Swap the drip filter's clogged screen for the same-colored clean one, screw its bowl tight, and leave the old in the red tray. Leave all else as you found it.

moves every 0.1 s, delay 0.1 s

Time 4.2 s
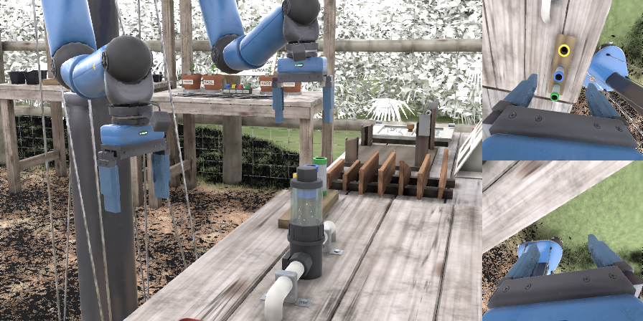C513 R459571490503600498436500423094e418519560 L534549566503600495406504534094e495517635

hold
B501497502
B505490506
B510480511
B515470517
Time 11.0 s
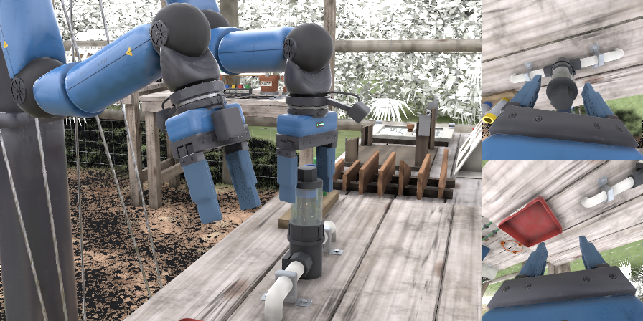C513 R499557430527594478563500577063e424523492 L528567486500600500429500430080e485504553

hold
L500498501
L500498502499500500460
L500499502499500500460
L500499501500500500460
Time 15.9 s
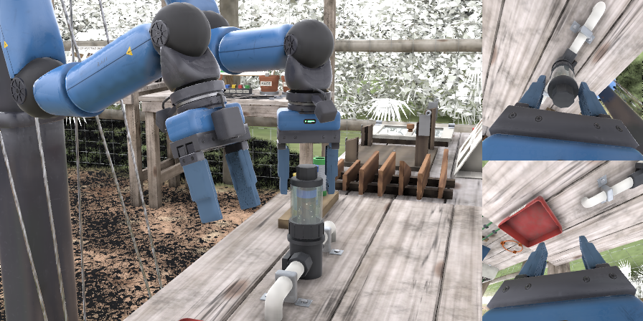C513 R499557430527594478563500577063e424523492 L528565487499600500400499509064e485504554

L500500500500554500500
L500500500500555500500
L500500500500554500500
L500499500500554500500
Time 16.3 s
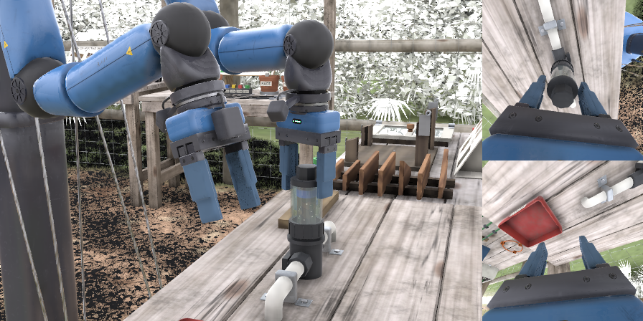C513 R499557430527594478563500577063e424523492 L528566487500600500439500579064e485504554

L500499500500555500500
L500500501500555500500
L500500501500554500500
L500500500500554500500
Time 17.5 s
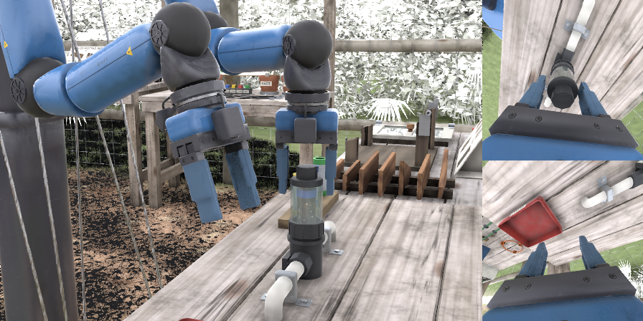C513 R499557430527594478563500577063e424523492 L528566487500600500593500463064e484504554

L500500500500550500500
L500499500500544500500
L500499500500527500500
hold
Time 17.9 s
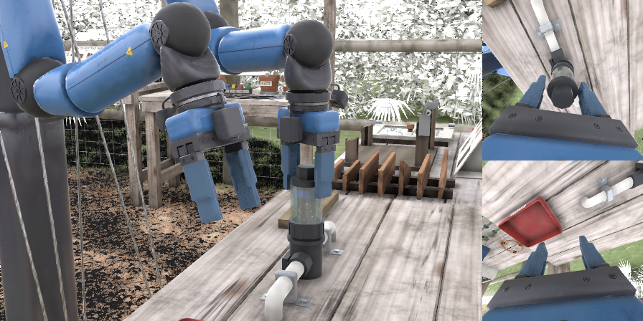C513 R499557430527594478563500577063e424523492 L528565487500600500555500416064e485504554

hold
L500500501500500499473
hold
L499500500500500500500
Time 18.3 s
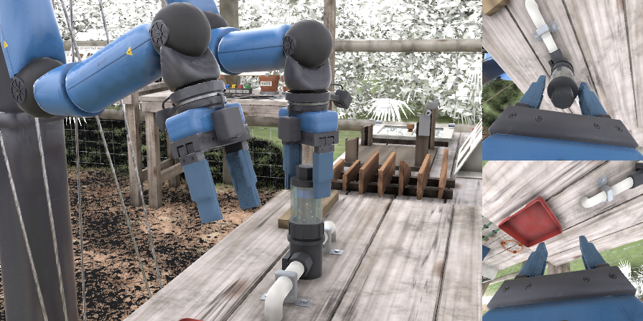C513 R499557430527594478563500577063e424523492 L528566487501600500553500415064e484504554

hold
hold
hold
hold
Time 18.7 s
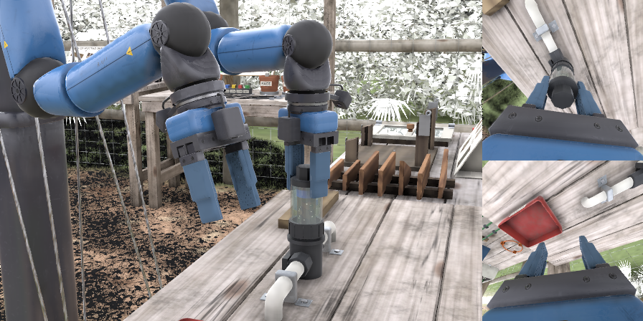C513 R499557430527594478563500577063e424523492 L528566487500600500553500415051e484504554

hold
L500499501500480500500
L500499501500460500500
L500499501500451500500
L500499501500448500500
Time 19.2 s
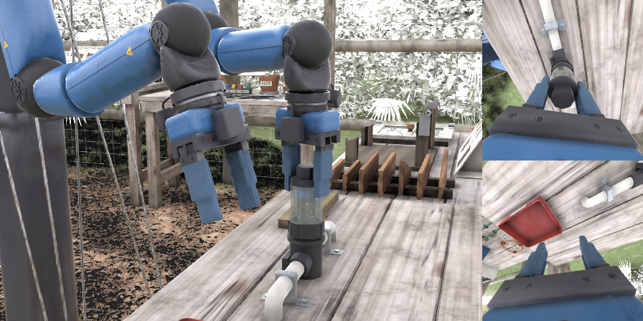C513 R499557430527594478563500577063e424523492 L528566487501600500576500435051e484504554

L500499501500446500500
L500499501500445500500
L500499501500445500500
L500499501500445500500
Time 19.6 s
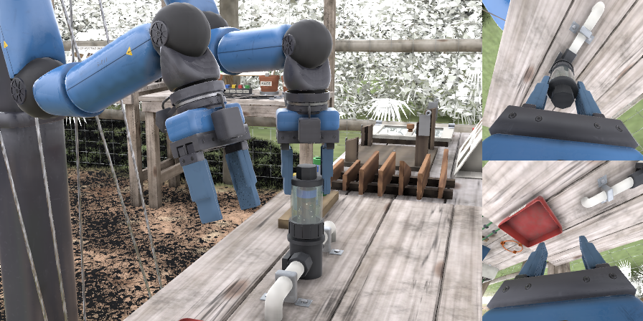C513 R499557430527594478563500577063e424523492 L528565487500600500599500511051e484504554

L500499501500445500500
L500499501500446500500
L500499501500446500500
L500499501500445500500
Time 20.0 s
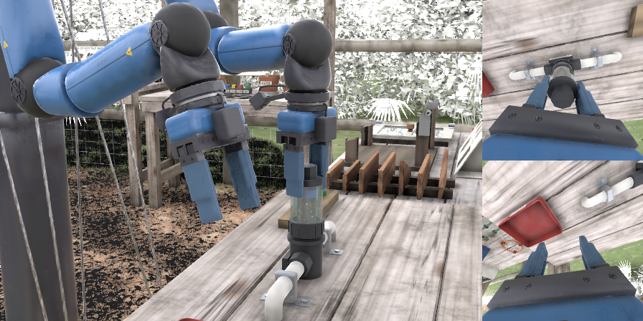C513 R499557430527594478563500577063e424523492 L528565487500600500559500581051e484504554

L500499501500445500500
L500499501500445500500
L500499501500445500500
L500499501500446500500
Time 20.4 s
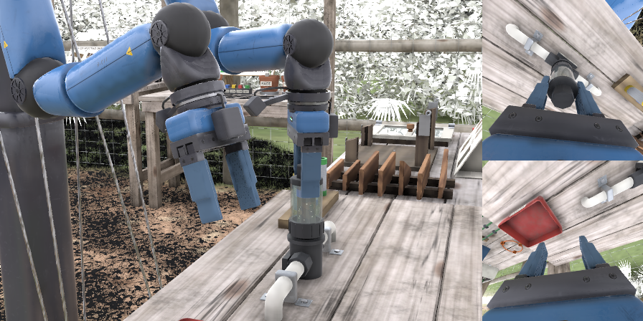C513 R499557430527594478563500577063e424523492 L528565487500600500480500598051e485504554

L500499501500446500500
L500499501500445500500
L500499501500445500500
L500499501500446500500
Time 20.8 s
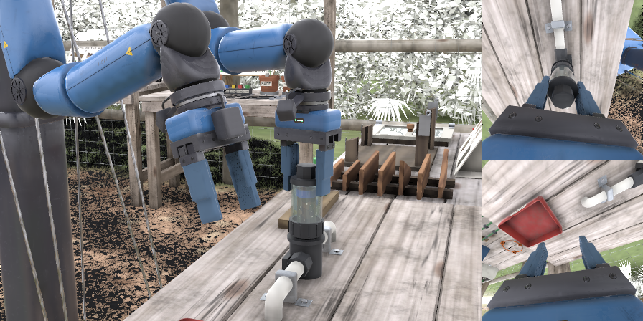C513 R499557430527594478563500577063e424523492 L528565487500600500414500551051e485504554

L500499501500449500500
L500499501500455500513
L500499501500473500500
hold
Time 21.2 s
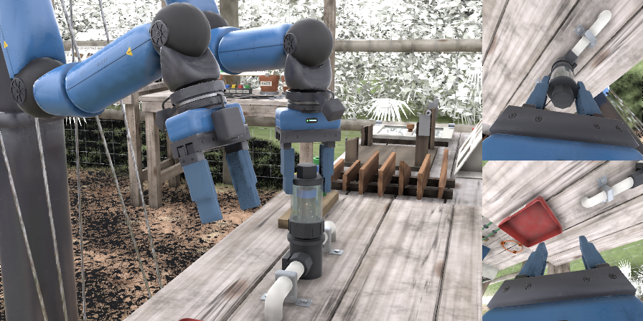C513 R499557430527594478563500577063e424523492 L528565486500600500402500478051e485504554

L500500501500499500500
hold
hold
L500499500500503500500
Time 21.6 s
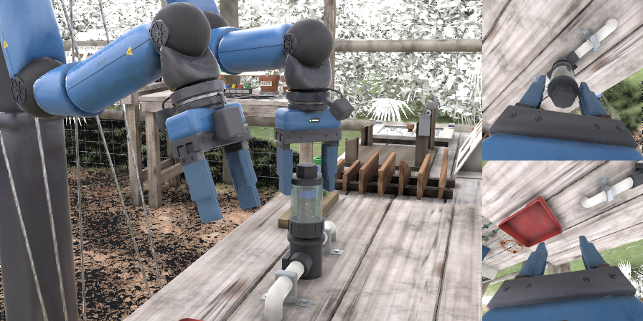C513 R499557430527594478563500577063e424523492 L528565487500600500405500470064e485504554

L500499500500520500500
L500499500500538500500
L499500500500548500500
L499500500500552500500
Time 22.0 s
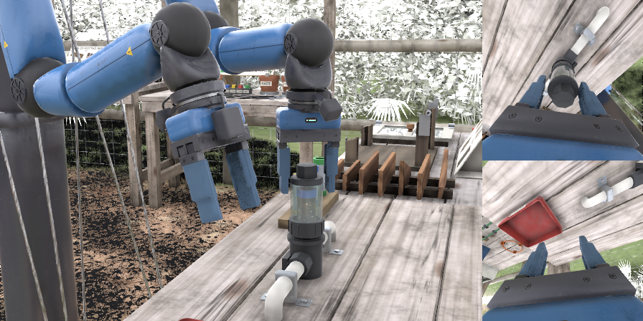C513 R499557430527594478563500577063e424523492 L528565487500600500400500499064e485504554

L500500500500554500500
L500499500500555500500
L500499500500555500500
L500500500500554500500
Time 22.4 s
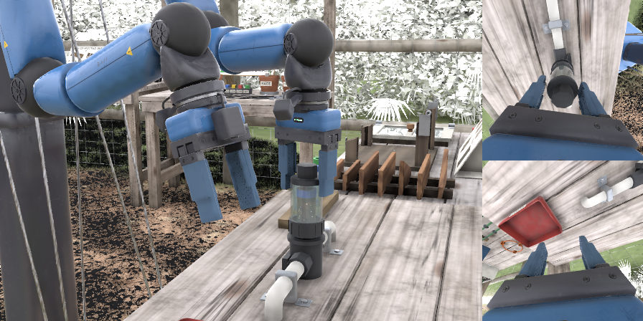C513 R499557430527594478563500577063e424523492 L528565487500600500431500572064e485504554

L500500500500554500500
L500500501500555500500
L500500501500555500500
L500500500500554500500
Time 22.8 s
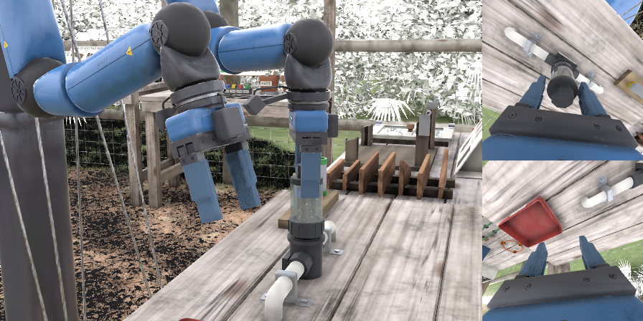C513 R499557430527594478563500577063e424523492 L528565487500600500507500600064e485504554

L500499500500554500500
L499499500500555500500
L499500500500555500500
L500500500500555500500
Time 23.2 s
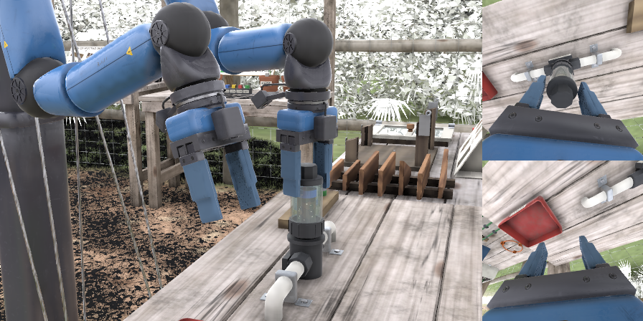C513 R499557430527594478563500577063e424523492 L528565487500600500578500562064e484504554

L500499500500554500500
L500499500500554500500
L500500500500554500500
L500500500500554500500
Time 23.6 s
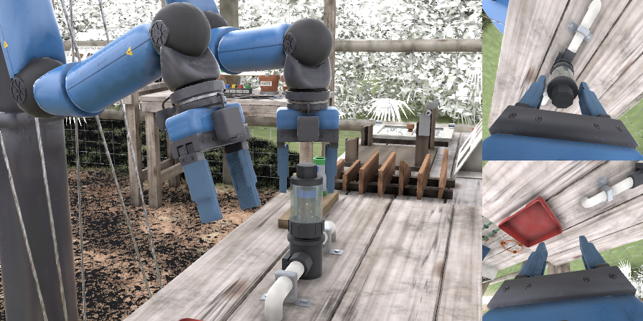C513 R499557430527594478563500577063e424523492 L528565487500600500599500484064e484504554

L500499500500551500500
L500499500500545500500
L500500500500527500500
hold
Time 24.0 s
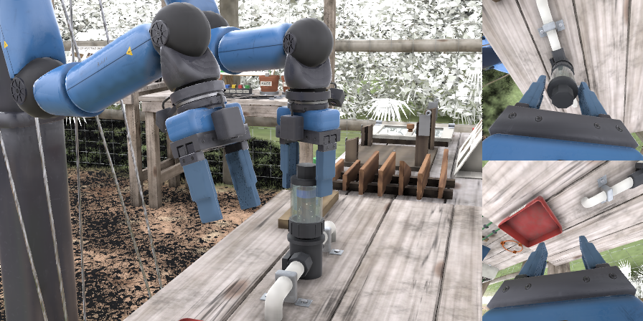C513 R499557430527594478563500577063e424523492 L528565487500600500556500417064e485504554

hold
L500499501500500500473
hold
L499500500
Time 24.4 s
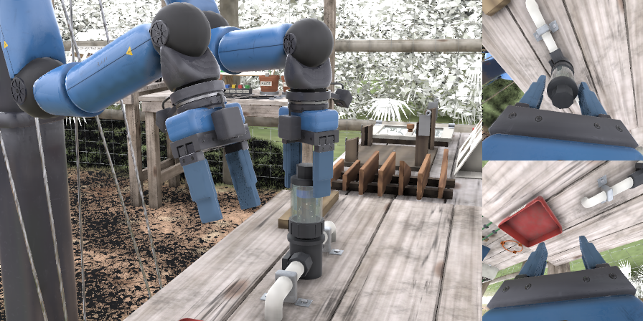C513 R499557430527594478563500577063e424523492 L528565487500600500553500415064e485504554

hold
hold
hold
L500500501500496500500
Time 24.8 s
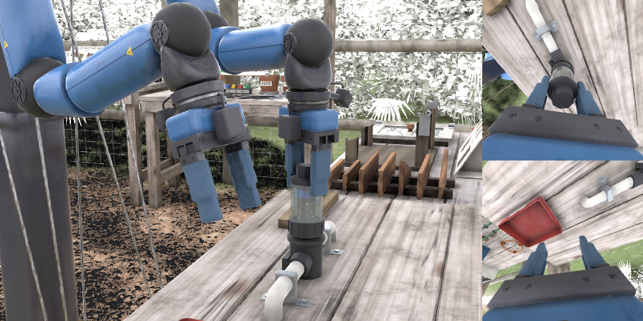C513 R499557430527594478563500577063e424523492 L528565487500600500553500415051e485504554

L500500501500480500500
L499500500500463500500
L499500500500452500500
L500500500500447500500
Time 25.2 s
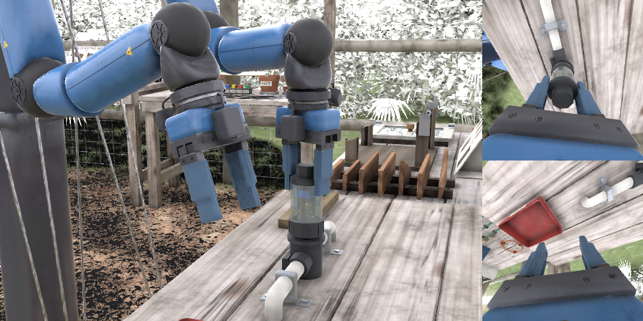C513 R499557430527594478563500577063e424523492 L528565487500600500582500442051e485504554

L500500500500446500500
L500500500500446500500
L500500500500445500500
L500500500500445500500
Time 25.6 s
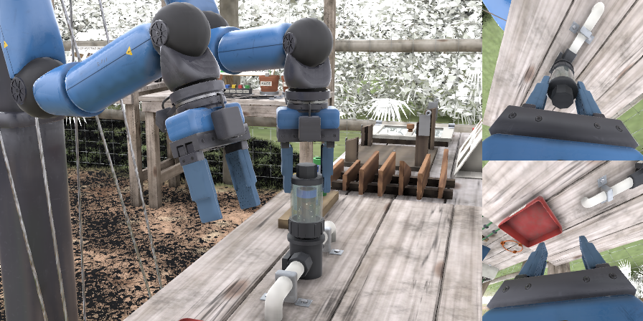C513 R499557430527594478563500577063e424523492 L528565487500600500598500521051e484504554

L500500500500446500500
L500500500500445500500
L500500500500445500500
L500500501500446500500
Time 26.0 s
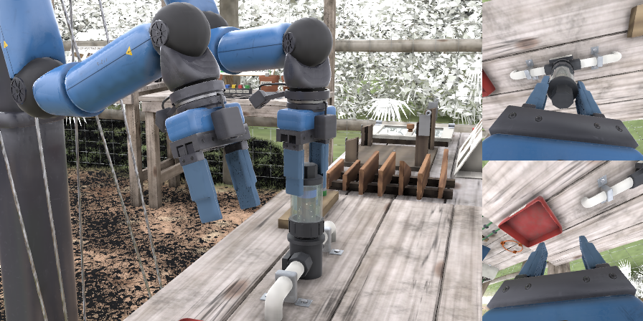C513 R499557430527594478563500577063e424523492 L528565487500600500550500586051e484504554

L501500501500446500500
L501500501500445500500
L501500501500445500500
L501500501500445500500
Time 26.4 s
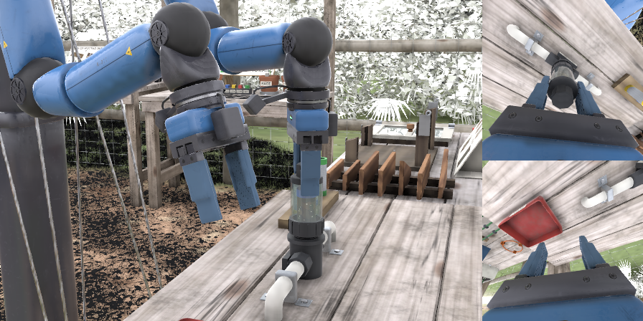C513 R499557430527594478563500577063e424523492 L528565487500600500470500595051e484504554

L500500501500445500500
L500500501500445500500
L500500501500446500500
L500500501500447500500
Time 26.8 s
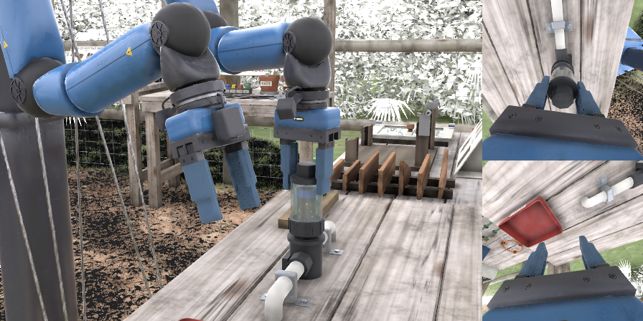C513 R499557430527594478563500577063e424523492 L528565486500600500409500542051e484504554

L500500502500449500500
L500500502500455500500
L500500502500473500500
L500500502500490500500
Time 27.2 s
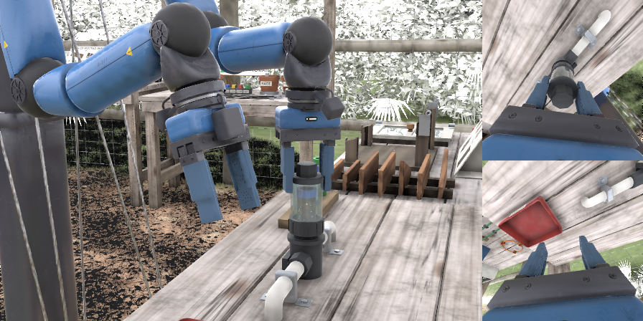C513 R499557430527594478563500577063e424523492 L528564486500600500404500474051e484504554

hold
hold
L500499501500500500500
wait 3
L500499501500500500513
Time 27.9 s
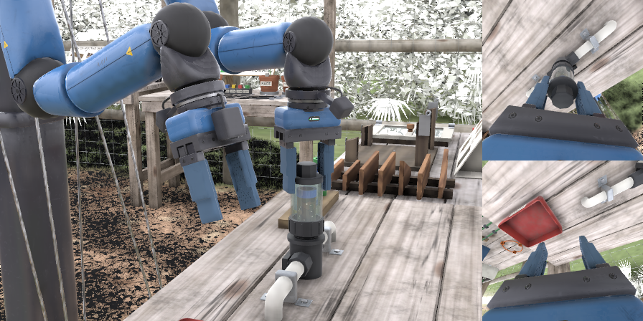C513 R499557430527594478563500577063e424523492 L528564486500600500405500469051e484504554

hold
hold
hold
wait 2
L500500500500502500500
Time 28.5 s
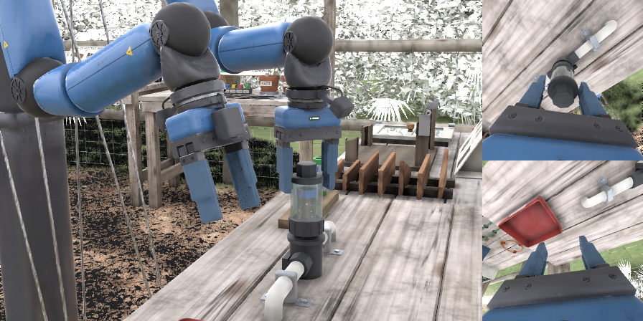C513 R499557430527594478563500577063e424523492 L528564487500600500405500469064e485504554

L499500500500517500500
L499500501500535500500
L500500501500547500500
L500500501500552500500
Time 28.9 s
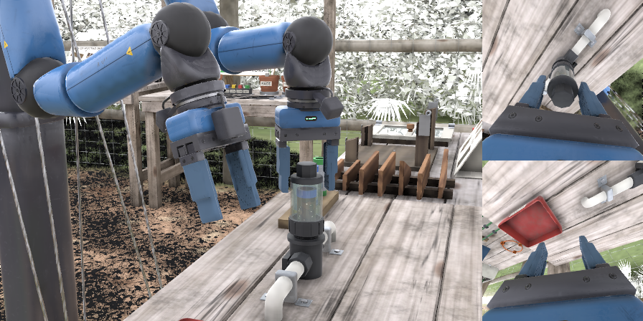C513 R499557430527594478563500577063e424523492 L528564487500600500400500495064e484504554

L500500500500554500500
L500500500500554500500
L500500500500554500500
L499500500500555501500
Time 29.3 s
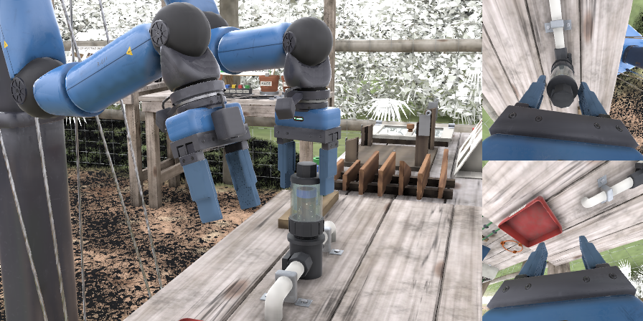C513 R499557430527594478563500577063e424523492 L528565487500600500428500569064e484504554

L499499500500554500500
L500499500500554500500
L500500500500555500500
L500500500500555500500
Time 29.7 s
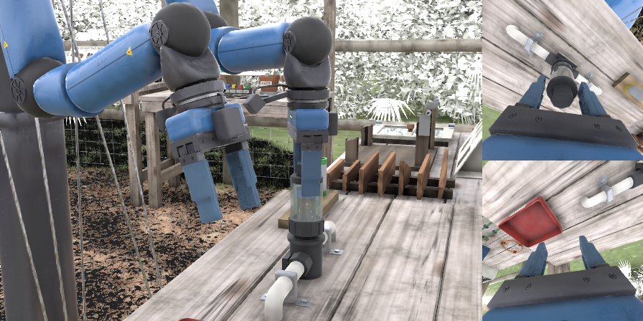C513 R499557430527594478563500577063e424523492 L528565487500600500503500600064e484504554

L500499500500554500500
L500499500500554500500
L500500500500555500500
L500500501500554500500
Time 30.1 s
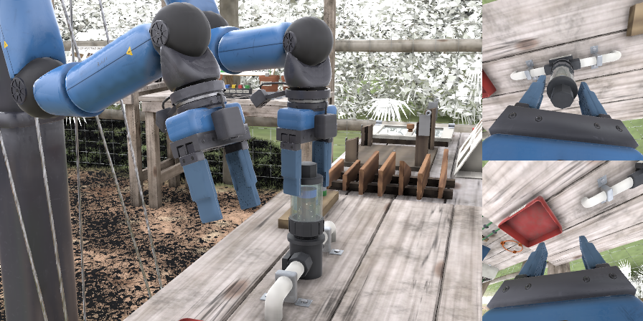C513 R499557430527594478563500577063e424523492 L528564487500600500576500565064e484504554

L500499500500554500500
L500500500500554500500
L499500500500555500500
L499500500500554500500
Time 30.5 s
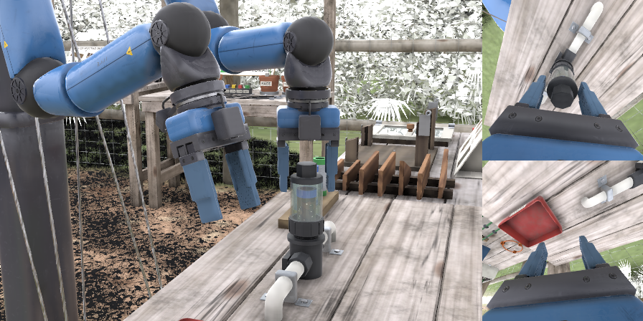C513 R499557430527594478563500577063e424523492 L528565487500600500597500478064e484504554

L500499500500551500500
L500499500500547500473
L500500500500531499500
L500500500500512499500
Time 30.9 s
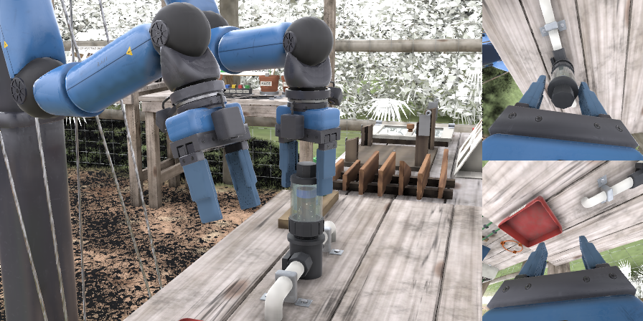C513 R499557430527594478563500577063e424523492 L528564487500600500562500422064e485504554

L500500501500502500500
hold
hold
L500499501500498500500
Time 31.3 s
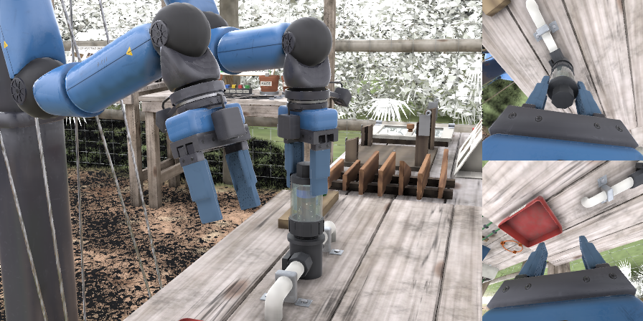C513 R499557430527594478563500577063e424523492 L528565487501600500553500416051e484504554

L500499501500484500500
L500499501500466500500
L500499501500453500500
L500499501500447500500
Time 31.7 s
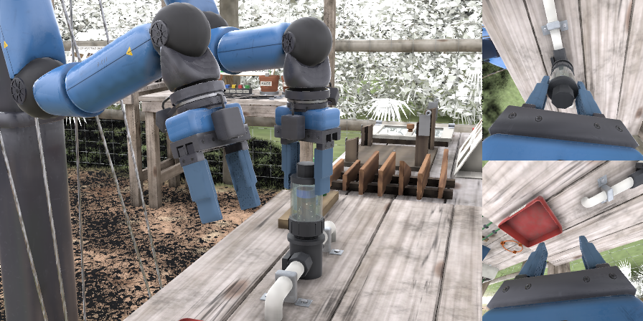C513 R499557430527594478563500577063e424523492 L528565487501600500579500439051e484504554

L500499501500446500500
L500499501500446500500
L500499501500445500500
L500499501500445500500
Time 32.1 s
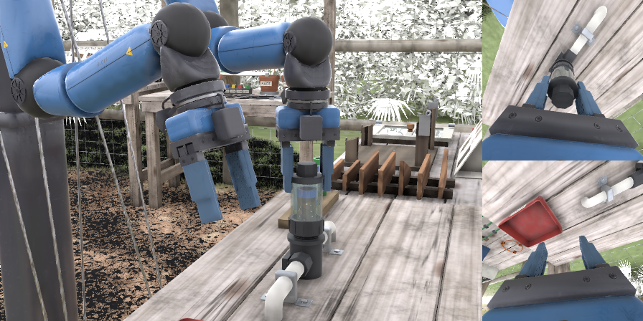C513 R499557430527594478563500577063e424523492 L528564487500600501596500527051e485504554

L500499501500446500500
L500499501500446500500
L500499501500445500500
L500499501500445500500
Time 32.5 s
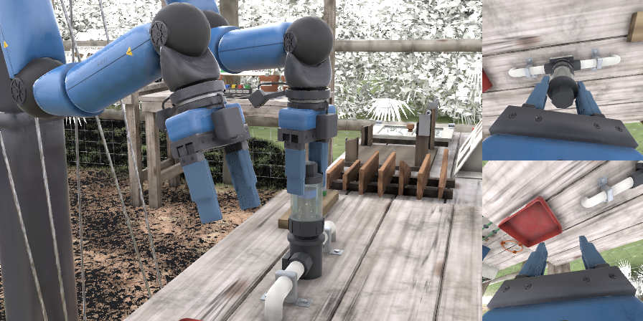C513 R499557430527594478563500577063e424523492 L528564487500600500554500584051e485504554

L500499501500445500500
L500499501500445500500
L500499501500446500500
L500498501500446500500
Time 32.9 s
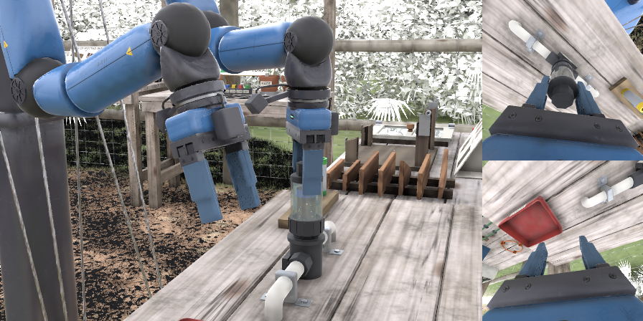C513 R499557430527594478563500577063e424523492 L528564487499600500474500597051e485504554

L500498501500445500500
L500497501500445500500
L500497501500445500500
L500496501501445500500
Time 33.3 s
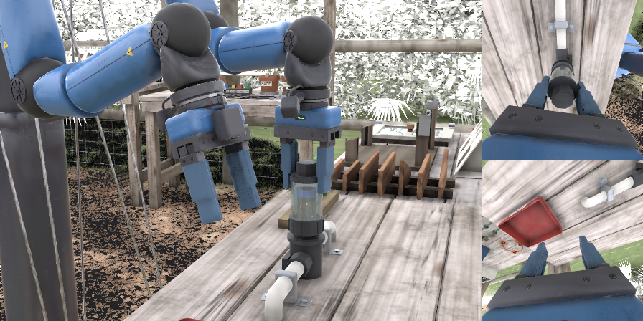C513 R499557430527594478563500577063e424523492 L528564487500600499411500546051e484504554

L500496501501449500500
L500495501500453500500
L499495501500469500500
L499499501
